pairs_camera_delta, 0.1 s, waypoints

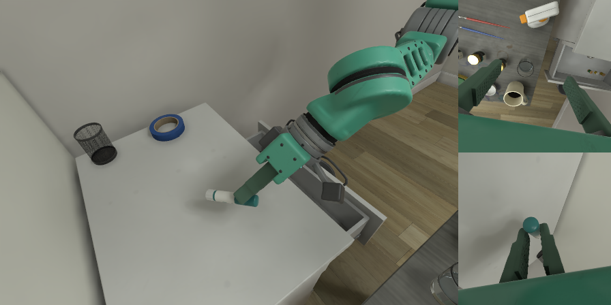R 20 76 395, -63 65 43, -47 12 -87, 18. L 314 99 210, 1 68 73, -52 -62 59, 104. Camera 747, -10 -69 -71

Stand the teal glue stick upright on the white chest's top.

R: position x=-7 y=-6 z=+1 rotation rx=-4.1 ry=+4.0 rz=+2.5 grip=-8 | L: position x=+0 y=+0 z=+0 rotation rx=-0.1 ry=-0.5 rz=-0.5
